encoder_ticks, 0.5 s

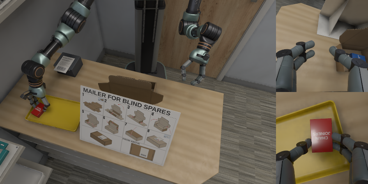R joints 42 36 38 25 -65 93, 611 -629 27, 31 -18 -93, -51 -86 0, 40, tips 0 -29 145, 12 28 146, -12 28 146. L joints 12 -5 118 19 -85 85, 586 126 198, 67 -39 -63, -29 -92 27, 31, tips 0 24 145, 12 -24 146, -12 -23 147. Torso joints 741. Base. Camera 1091 -146 905, -53 3 -84, 4 100 1
2523,2459,2476,2334,1313,3105,40,0,-29,145,12,28,146,-12,28,146,2188,1987,3394,2261,1079,3016,31,0,24,145,12,-24,146,-12,-23,147,741,0,0,2048

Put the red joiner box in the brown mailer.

2478,2488,2610,2362,1223,3137,25,0,-17,142,12,18,144,-12,18,144,2187,1987,3395,2261,1078,3017,30,0,24,145,12,-23,146,-12,-23,146,741,0,0,2048
